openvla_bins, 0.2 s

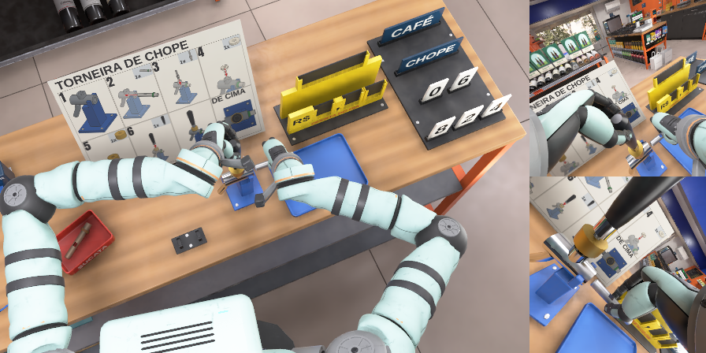R 20 -36 1331, 4 20 98, -35 -91 20, 3, tips 13 27 104, 13 48 105, 5 38 53. L -61 -59 1174, 40 22 89, 27 90 -34, 22, tips 13 -22 104, 18 -56 105, 3 -57 105. Base. Camera 2197, 0 -35 -94

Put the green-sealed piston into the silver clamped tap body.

125 129 128 130 130 126 2 128 128 128 128 128 128 128 128 128 128 128 128 128 128 128 23 128 128 128 128 128 128 128 128 128 128 128 128
